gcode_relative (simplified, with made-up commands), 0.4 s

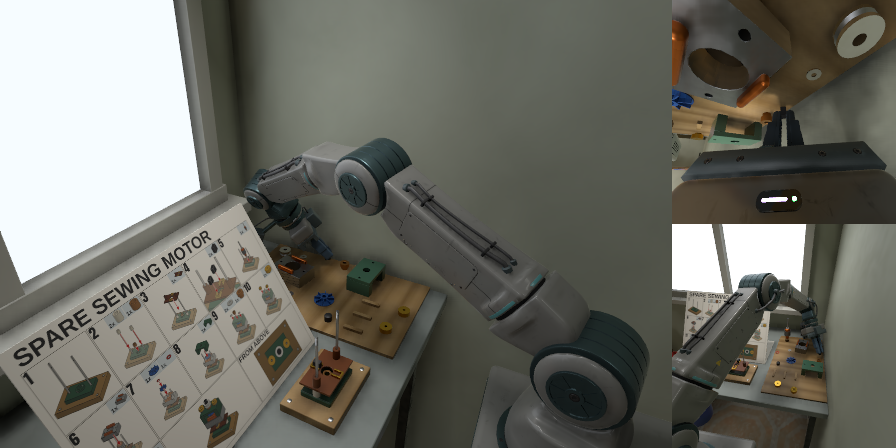R 586 -310 40, -48 -38 -79, 62 -78 0, 7. Base. Camera 173 511 626, 37 -79 -48, -90 -43 1

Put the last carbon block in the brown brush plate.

G91 G1 X-9.8 Y50.0 Z64.6 A0.0 B-0.1 C-6.1 S0.0
